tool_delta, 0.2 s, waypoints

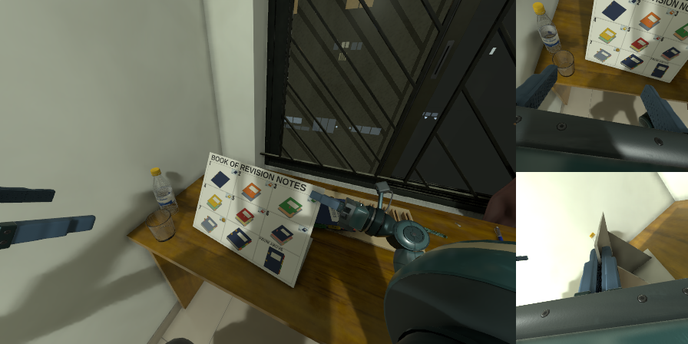R 157 311 358, -82 -8 56, 45 50 74, 3. L -304 192 190, 31 63 71, 90 5 -44, 110. Base. Camera 1306, 0 55 84, 100 0 0

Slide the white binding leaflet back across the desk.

R503495455503499501497 L500500500 B500500500
